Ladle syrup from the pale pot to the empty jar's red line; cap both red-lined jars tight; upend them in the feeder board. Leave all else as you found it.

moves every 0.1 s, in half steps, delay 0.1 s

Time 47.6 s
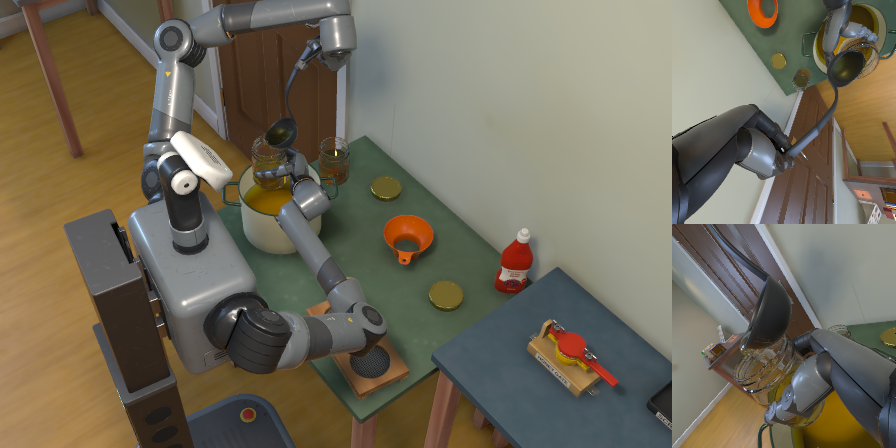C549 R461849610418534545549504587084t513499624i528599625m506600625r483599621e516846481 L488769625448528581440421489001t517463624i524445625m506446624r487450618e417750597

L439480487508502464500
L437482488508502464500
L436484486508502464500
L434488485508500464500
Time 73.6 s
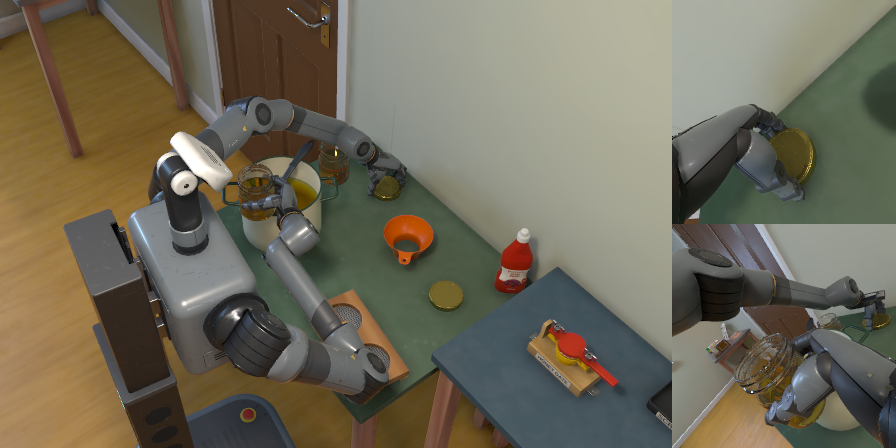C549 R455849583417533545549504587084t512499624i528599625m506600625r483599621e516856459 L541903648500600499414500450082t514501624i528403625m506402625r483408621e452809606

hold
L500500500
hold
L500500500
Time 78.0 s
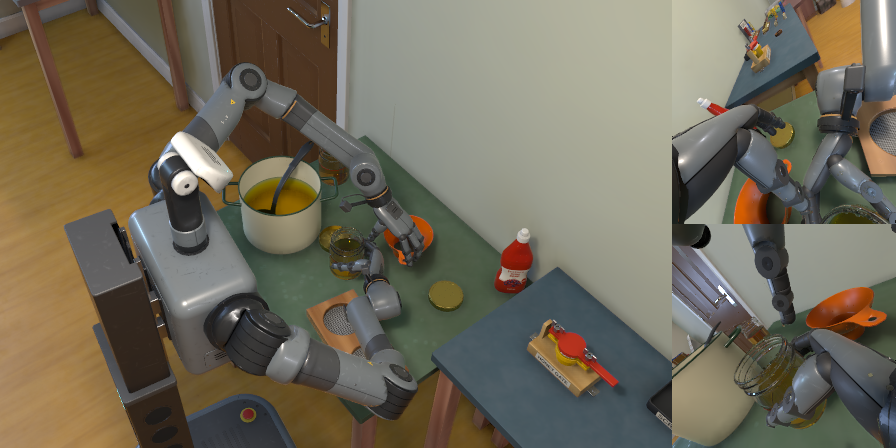C549 R512893572425533557562505578083t510498623i528597625m506599625r483599621e529843443 L543873562499600500416499554096t516513622i529394623m506393625r482393621e452787605

L596536463
L592542465501498497500
L583554468
L569566473499498498500
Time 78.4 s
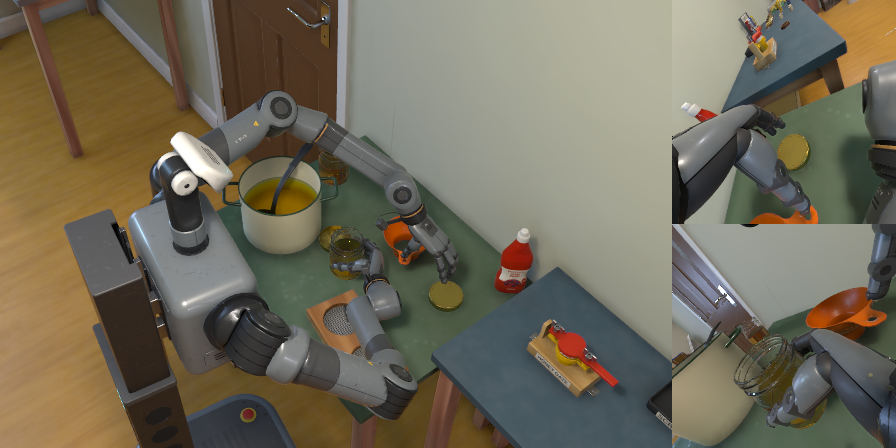C549 R512893572425533557562505578083t510498623i528597625m506599625r483599621e529843443 L564880555499600500415499553096t516513622i529394623m506393625r482393621e469798593

L552570479
L535564489501498497500
L517538493
L504514500
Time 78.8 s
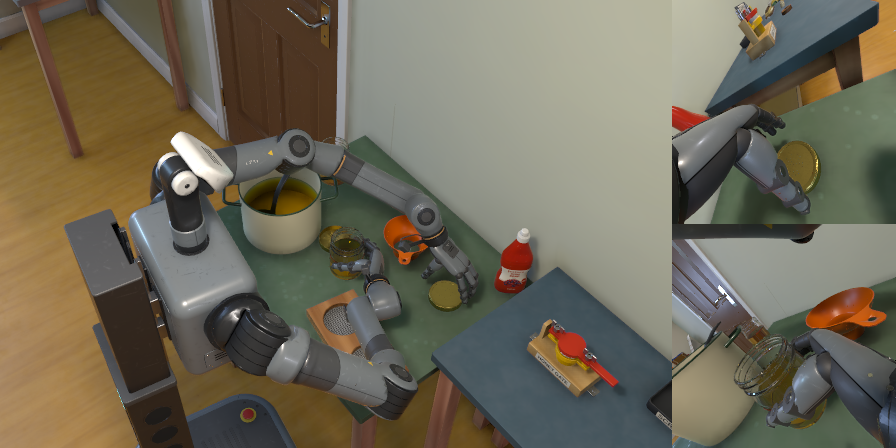C549 R512893572425533557562505578083t510498623i528597625m506599625r483599621e529843443 L576894551499600499415500552096t516513622i529394623m506393625r482393621e477814580

hold
hold
hold
hold
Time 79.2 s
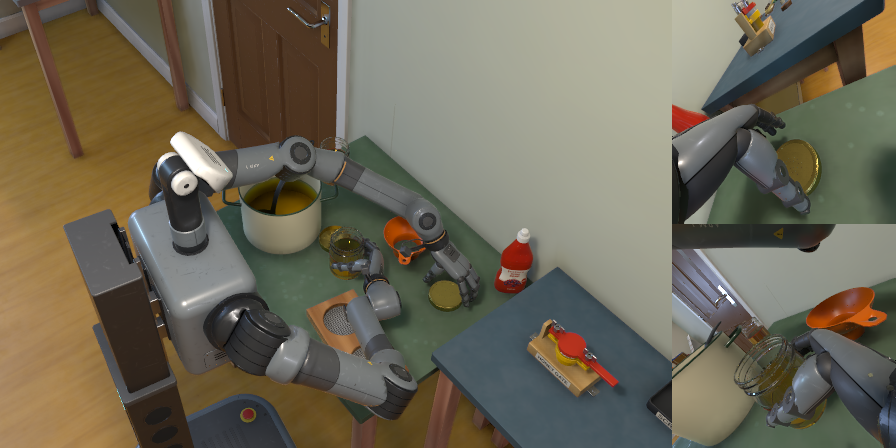C549 R511893572425533557562505578083t510498623i528597625m506599625r483599621e529843443 L577896551500600500415500552096t516513622i529394623m506393625r482393621e478816579

L498500501
L497502504
L499506507500498500500
L500506509
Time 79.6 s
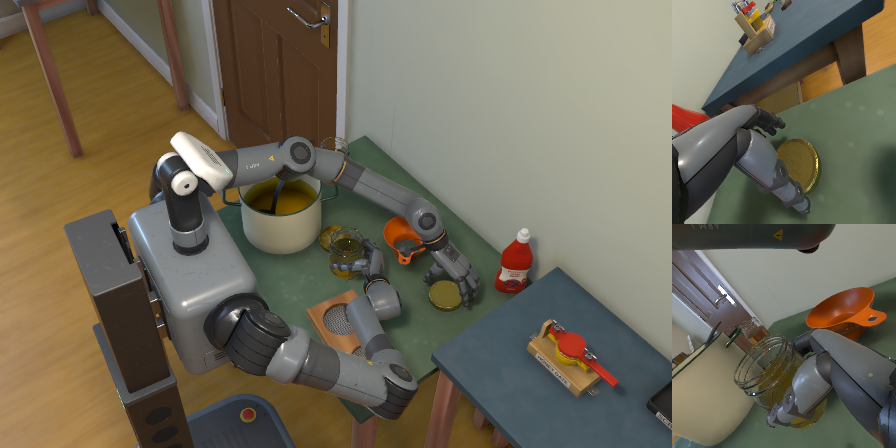C549 R512893572425533557562505578083t510498623i528597625m506599625r483599621e529843443 L576897551500600500415500552096t516513622i529394623m506393625r482393621e478816579

L499508507
L498508505
L497508504
L498508501
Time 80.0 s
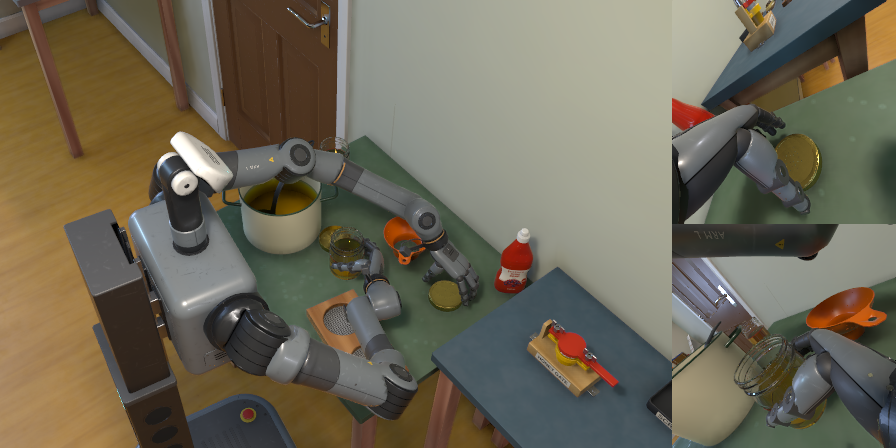C549 R512893572425533557562505578083t510498623i528597625m506599625r483599621e529843443 L576899553500600500414500551096t516513622i529394623m506393625r482393621e477818579

L499510498
L499512498
L499512498
L499510498
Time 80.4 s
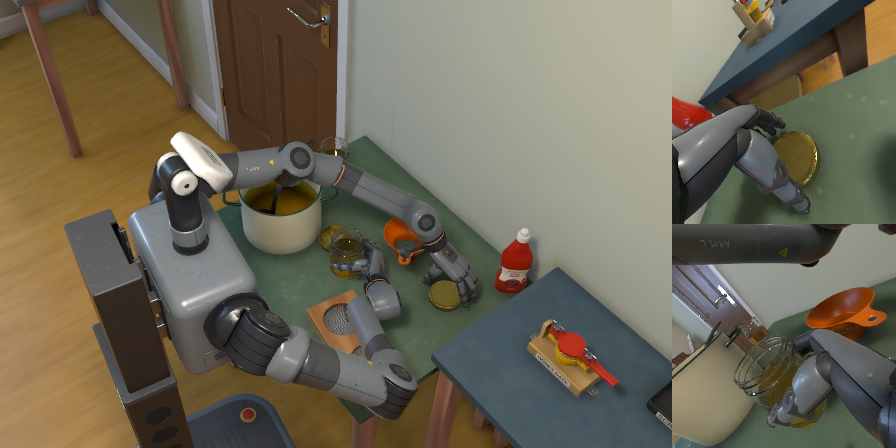C549 R512893572425533557562505578083t510498623i528597625m506599625r483599621e529843443 L576901553500600500414500551096t516513622i529394623m506393625r482393621e477820578

L499508498
L500510500
L500510500
L499510498
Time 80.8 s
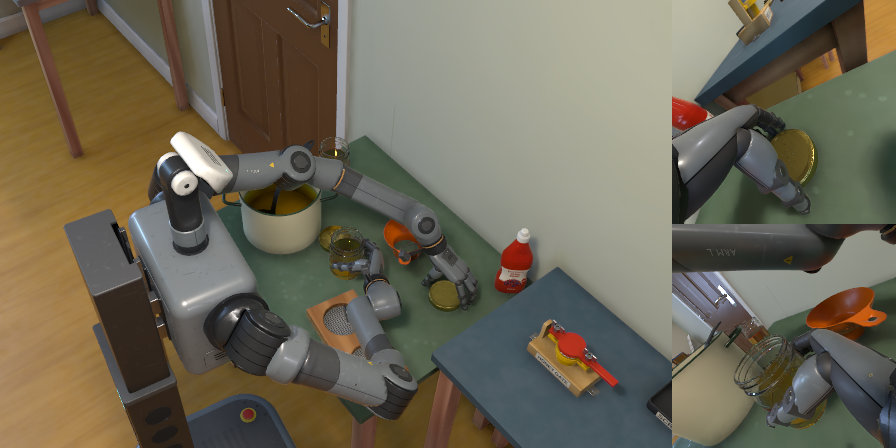C549 R512893572425533557562505578083t510498623i528597625m506599625r483599621e529843443 L576903553500600500414500551096t516513622i529394623m506393625r482393621e477822577

L499510498
L499498498
hold
L500498500
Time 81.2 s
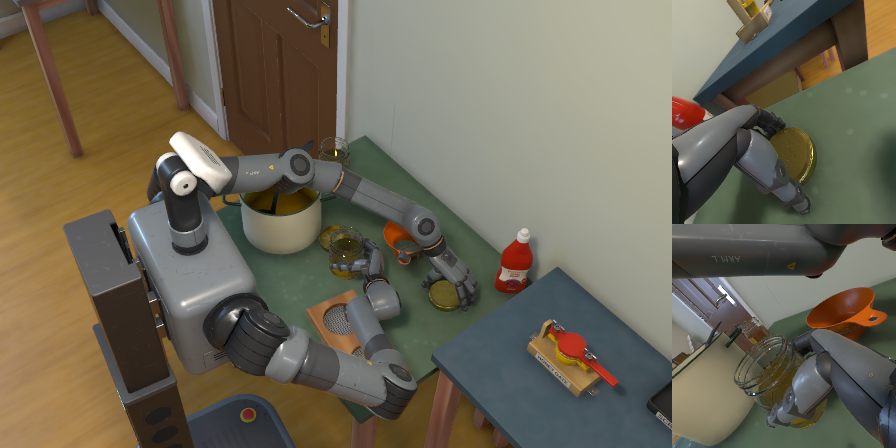C549 R511893572425533557562505578083t510498623i528597625m506599625r483599621e529843443 L576904553501600500414501551096t516513622i529394623m506393624r482393621e477823576

hold
hold
hold
Lt500498501i499506502m500503500r500503500
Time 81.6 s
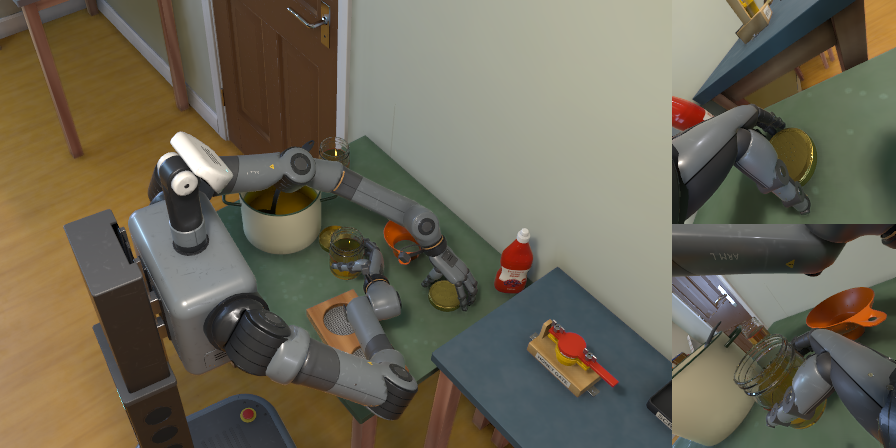C549 R511893572425533557562505578083t510498623i528597625m506599625r483599621e529843443 L576904553500600500414500551096t516513622i529394623m506393625r482393621e477823576

Lt500492502i499512501m500508500r501508500
Lt500489502i499514501m500512500r501512500
Li500504500m500512500r501511500
Lt500493501i500502500m500500501r500506500
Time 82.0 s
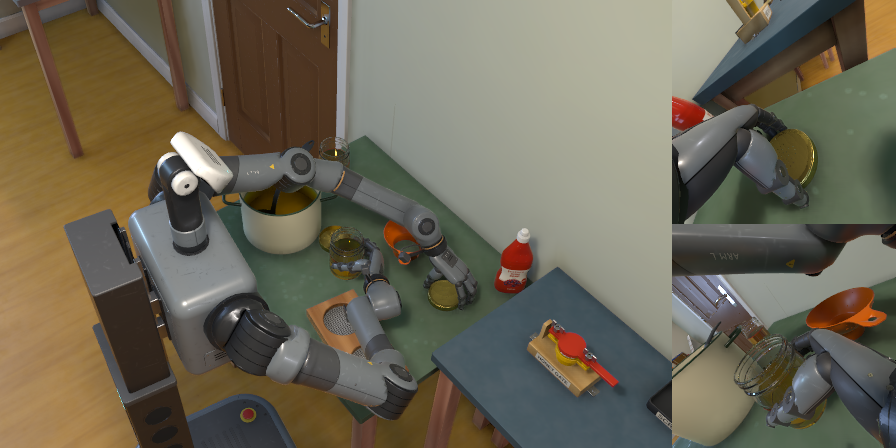C549 R512893572425533557562505578083t510498623i528597625m506599625r483599621e529843443 L577904553500600500414500551088t516507623i528405625m506400624r483401621e477823576

Lt501476503i499513502m500502501
Lt502459500i498523501m500508500
Lt503453497i498528500m500513499
Li498530499m500514499
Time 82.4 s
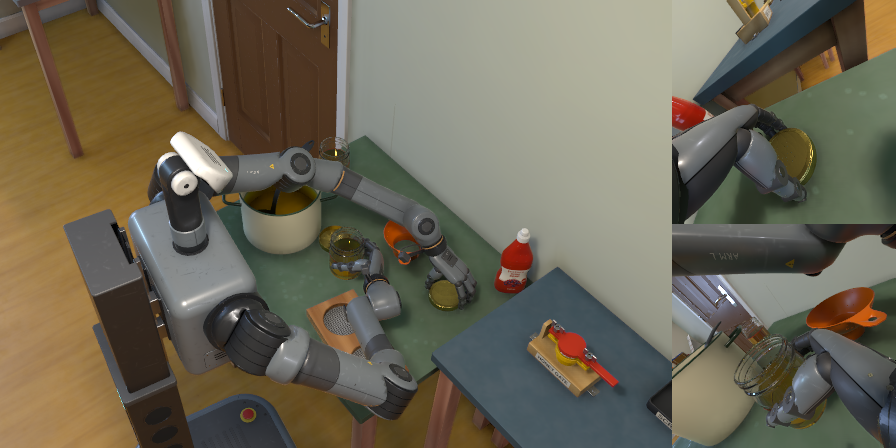C549 R512893572425533557562505578083t510498623i528597625m506599625r483599621e529843443 L576904553500600500414500551083t516502624i528403625m506402625r483407621e477823577

Lt505455496i498531500m500515500r500501500
hold
Lt506455496
hold
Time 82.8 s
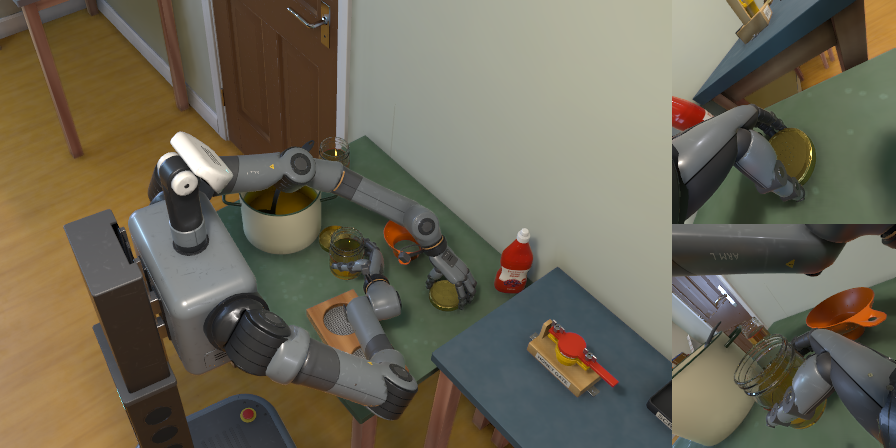C549 R512893572425533557562505578083t510498623i528597625m506599625r483599621e529843443 L577904553500600500414500551082t514501624i528403625m506402625r483408621e477823576

hold
R497482490500504500500 L500478500
R496464479500510500500 L501454502t507456496
R501446463500518500500 L505428504502502499500
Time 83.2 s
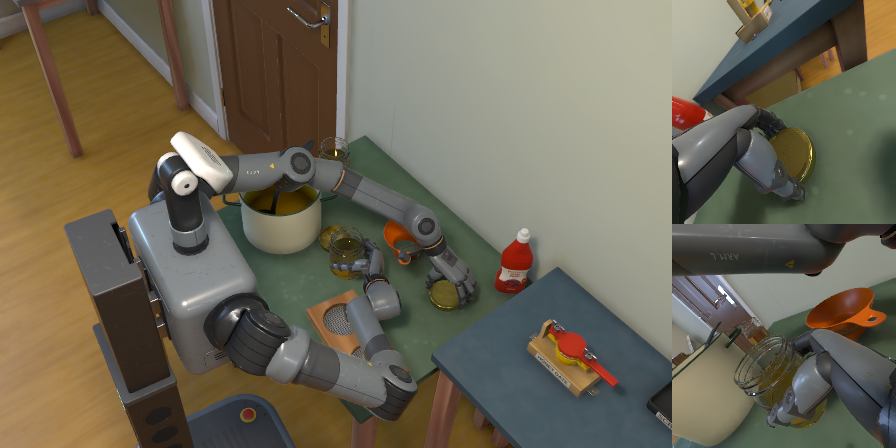C549 R511892572426533558563505578083t510499623i528597625m506599625r483599621e528844441 L577903553500600500414500551082t515501624i528403625m506402625r483408621e477822577

R510438450501526502500 L506412503500506500500
R530444437501532502500 L509400504500508500500
R548456432500534500500 L507396505500508500500
R561480430500534500500 L501396506501510502500
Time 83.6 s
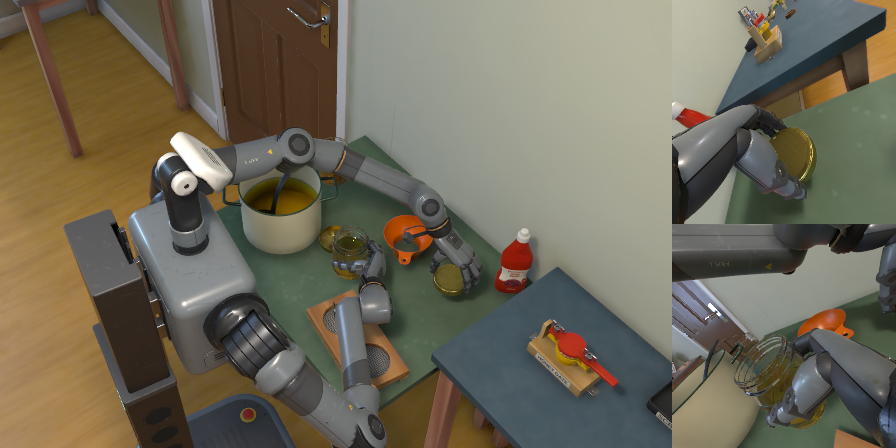C549 R514881562437533570575506566083t510499623i528597625m506599625r483599621e511858424 L578885554500600500416500554082t517501624i528403625m506402625r483408621e477810581

R564504433501532502500 L489398506501512502500
R559530444501528502500 L470404502500514500500
R550546458503524501500 L448416500500516500500
R534552475503518501500 L426440496498518501500
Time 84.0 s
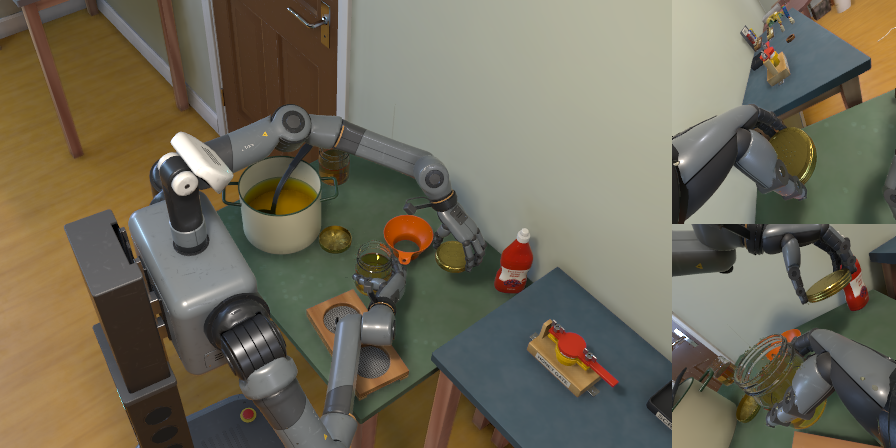C549 R529882548455533583589506546083t510499623i528597625m506599625r483599621e495864413 L576863554500600501421500561082t517501624i528403625m506402625r483408621e475797586

R520550487501510502500 L410464493498520501500
R507536496500504500500 L402494490498520501500
R502522499 L400520487498518501500
R498508501 L403542483499518503500
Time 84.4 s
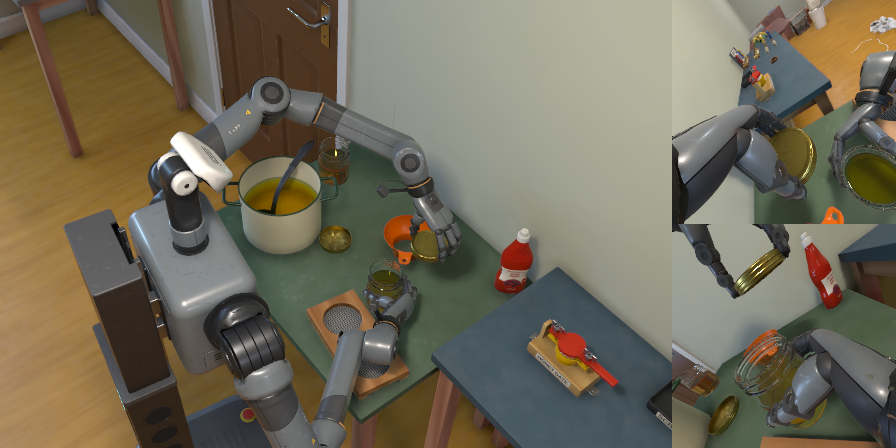C549 R535892545462533587592507538083t510499623i528597625m506599625r483599621e489867414 L558855553501600500430500572082t517501624i528403625m506402625r483408621e463787597

L412552483499516503500
L429554485498514501500
L444546488498512501500t504457496i497532499
L469528493
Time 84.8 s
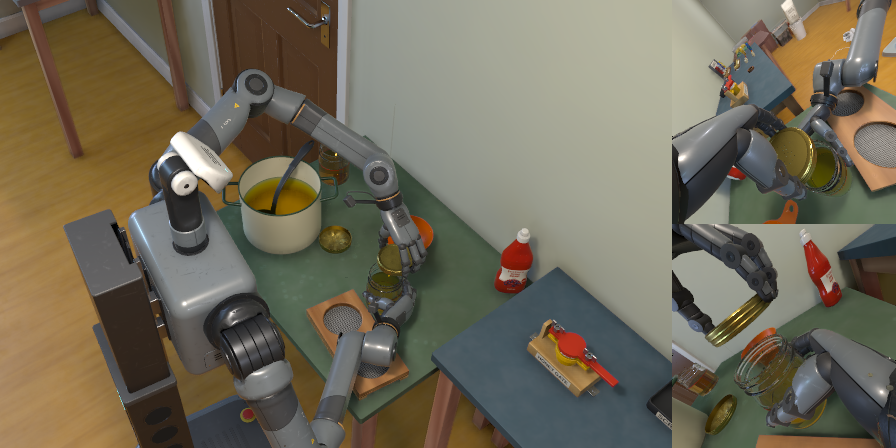C549 R535894545462533587592506538083t510499623i528597625m506599625r483599621e489868414 L540866549500600500439500579082t517501624i528403625m506402625r483408621e453789604

L490508498500502500500
L499500498
hold
R499498498
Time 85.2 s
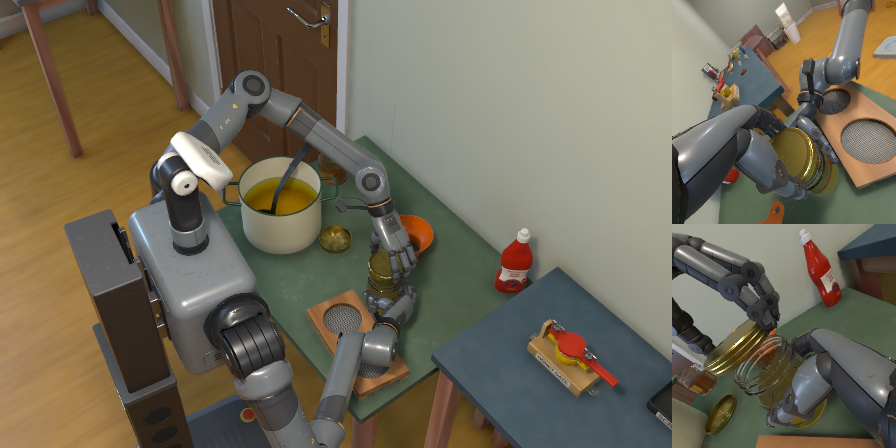C549 R535894545462533587592506538083t510499623i528597625m506599625r483599621e489868414 L536869549500600500442500581082t517502624i528403625m506403625r483408621e452791606

R499500498 L500504500501500502500
R499504498 L502508499499500503500
R500506500 L504510498
R500508500 L502510499
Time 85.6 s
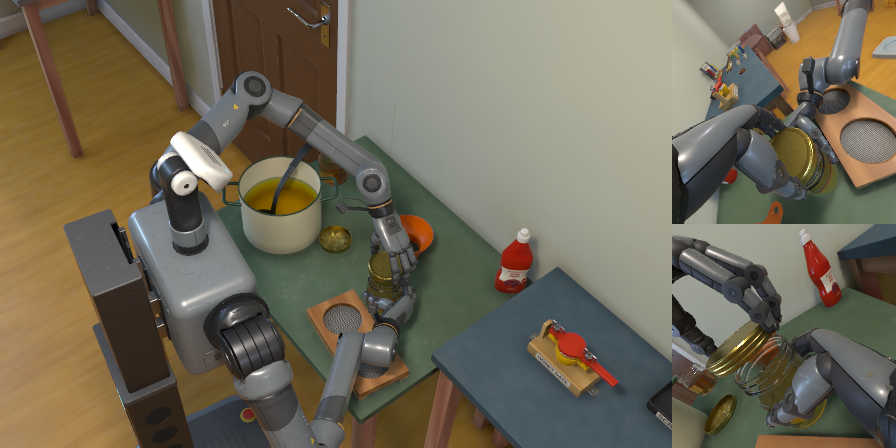C549 R535894545462532587592506538083t510499624i528597625m506599625r483599621e489868414 L536870548499600500442500581082t517502624i528403625m506403625r483408621e453792605

R499496498 L500496500
R499496498 L498492501
hold
hold
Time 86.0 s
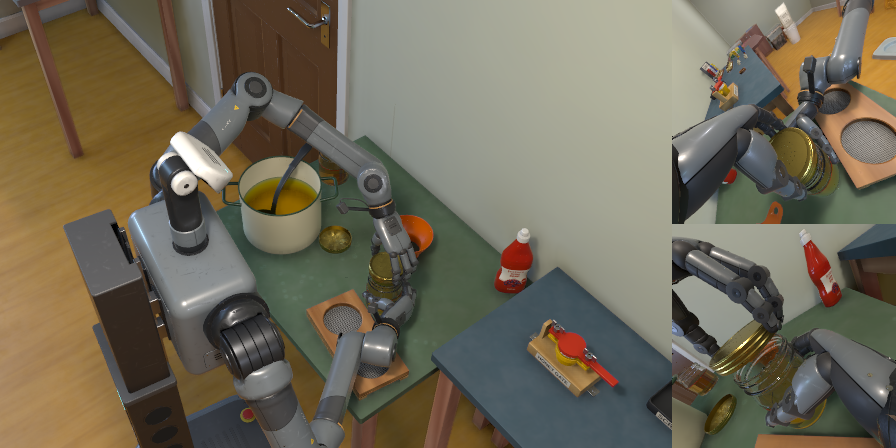C549 R535894545462533587592506538083t511499624i528597625m506599625r483599621e489868414 L537871549499600500442500581082t517502624i528403625m506403625r483408621e453792605

hold
L500498500
L502500499
L502506499
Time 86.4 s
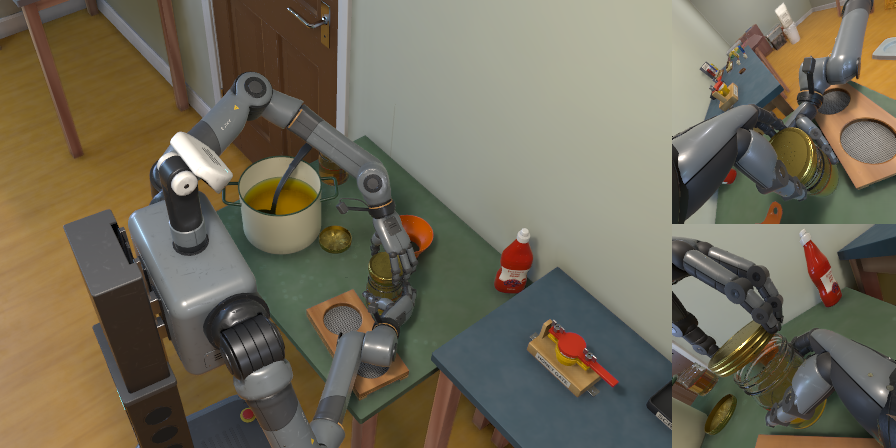C549 R535894545462533587592506538083t511499624i528597625m506599625r483599621e489868414 L536870549499600500442500581082t517502624i528403625m506403625r483408621e453792605

L499510498
L499512498
L500510500
L500510500
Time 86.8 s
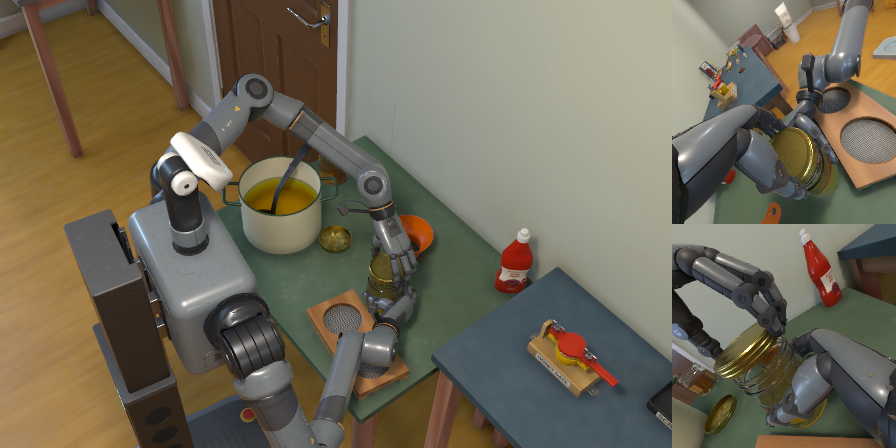C549 R535894545462533587592506538083t511499624i528597625m506599625r483599621e489868414 L537872548499600500442500581082t517502624i528403625m506403625r483408621e453793605

L500510500
L500510500
L500510500
L497510499
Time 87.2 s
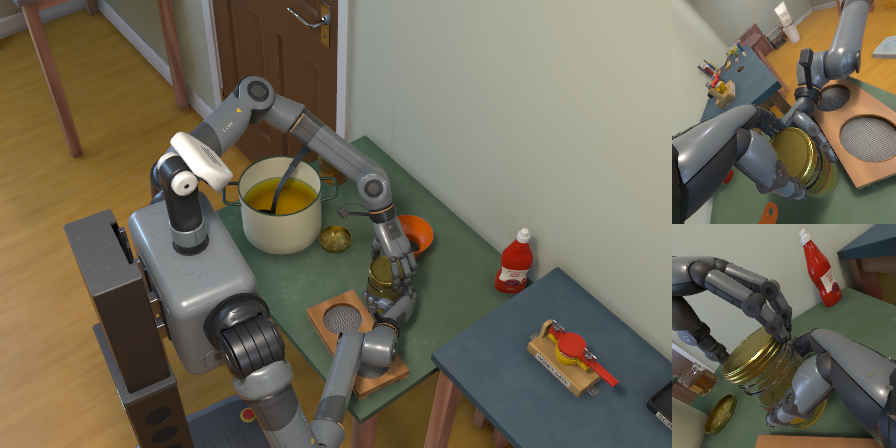C549 R535894545462533587592506538083t511499624i528597625m506599625r483599621e489868414 L537875548499600500442500581082t517502624i528403625m506403625r483408621e454795605

L497510499
L499510498
L500508500
L500498500
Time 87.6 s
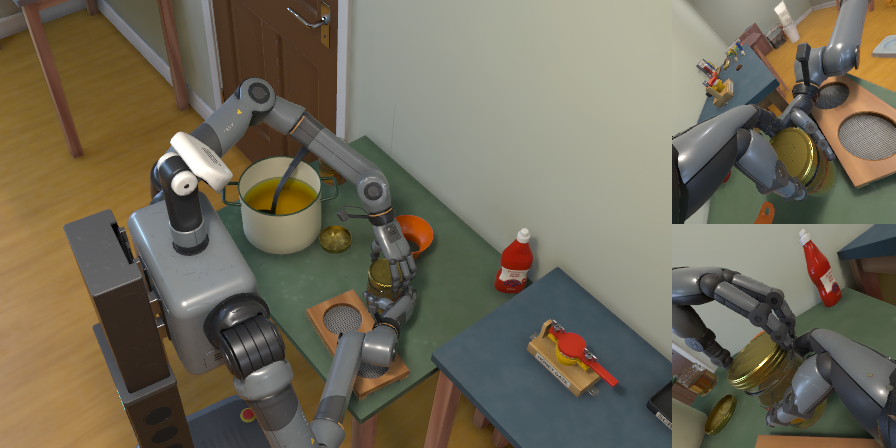C549 R535894545462533587592506538083t511499624i528597625m506599625r483599621e489868414 L537877548499600500442500581082t517502624i528404625m506403625r483408621e454796605

hold
R500498500 L500500500
hold
hold
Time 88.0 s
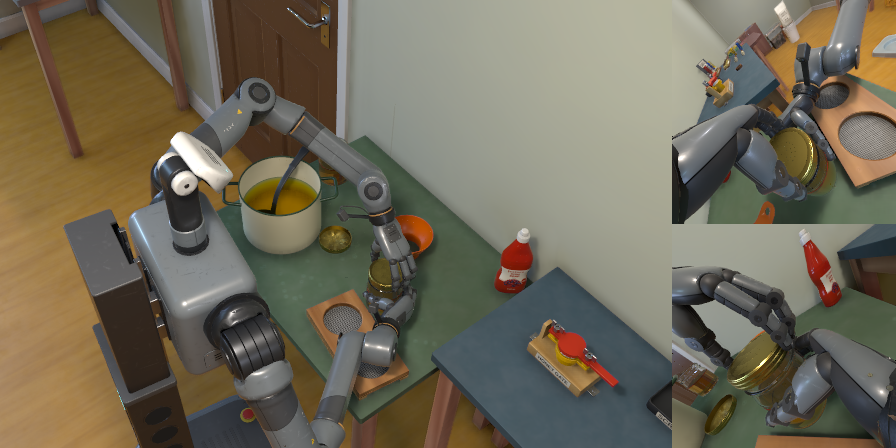C549 R535894545462533587592506538083t511499624i528597625m506599625r483599621e489868414 L537877549499600500442499581082t517502624i528404625m506403625r483408621e454796605

Lt503456496m500513499
hold
hold
L500500500500508500500
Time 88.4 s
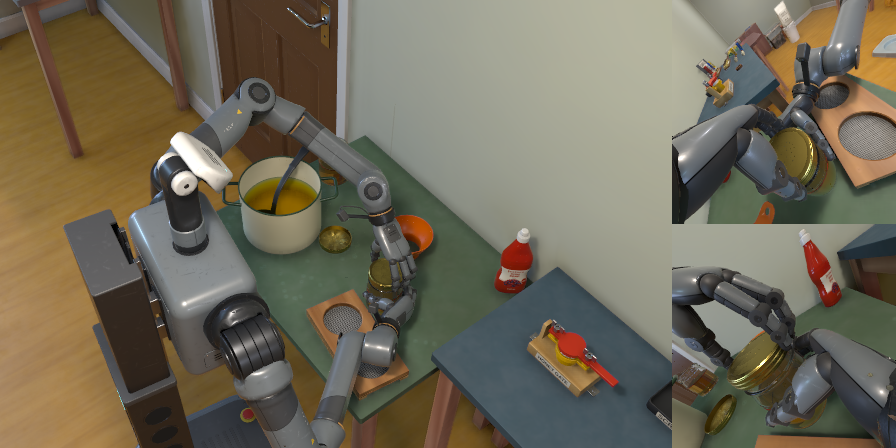C549 R535894545462533587592506538083t511499624i528597625m506599625r483599621e489868414 L537877549499600500442499581082t516502624i528404625m506403625r483408621e454796605

L500500500498536501500
L502500499498564501500
L503500501497584499500
L501502502497596499500
